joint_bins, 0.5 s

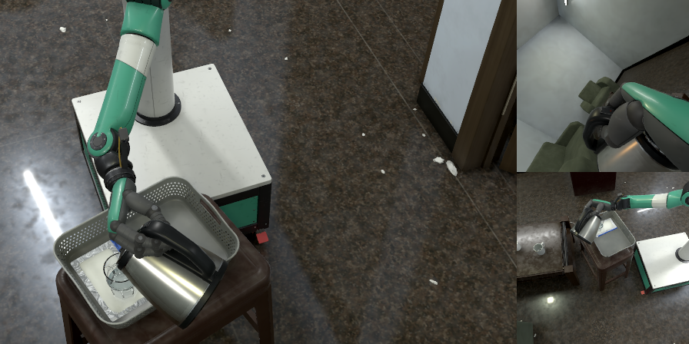R joints 35 8 59 111 -38 -33, 684 -197 815, 79 60 -12, 60 -80 -3, 0, tips 23 52 150, 30 67 152, 7 59 150. Camera 1616 -412 2230, -57 25 -78, 37 93 3

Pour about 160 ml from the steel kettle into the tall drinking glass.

129 128 126 132 126 124 0 128 128 128 128 128 128 128 128 128
